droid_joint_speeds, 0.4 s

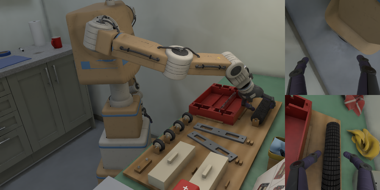R joints 71 18 -78 46 -40 -11 129, 648 -173 875, 56 30 -77, 79 -47 39, 60, tips 0 -39 146, 0 38 147. L joints -17 12 -16 39 -4 -14 61, 47 333 463, 9 0 -100, -76 -65 -6, 126, tips 0 75 146, 0 -74 147. Torso joints 528. Base. Camera 293 -1115 1409, -14 89 -43, 99 11 -9

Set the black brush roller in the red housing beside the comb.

[0.00, -0.01, 0.00, -0.03, 0.01, 0.01, -0.01, 0.68, 0.000, 0.031, 0.000, 0.000, -0.030, 0.000, 0.00, 0.00, 0.00, 0.00, 0.00, 0.00, 0.00, 0.00, 0.000, 0.000, 0.000, 0.000, 0.000, 0.000, 0.000, 0.000, 0.000, 0.000]
